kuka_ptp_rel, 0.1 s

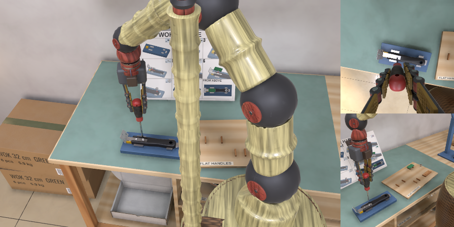R joints -50 12 24 94 0 50 -142, 388 434 220, 0 1 -100, 21 -98 -1, 31. Torso joints 145. Camera -504 127 1080, 70 15 -70, 15 -99 -6

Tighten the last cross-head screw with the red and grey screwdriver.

PTP_REL {A1 0.00, A2 -0.06, A3 0.04, A4 0.01, A5 0.00, A6 -0.01, A7 0.00}
GRIP(0.0)
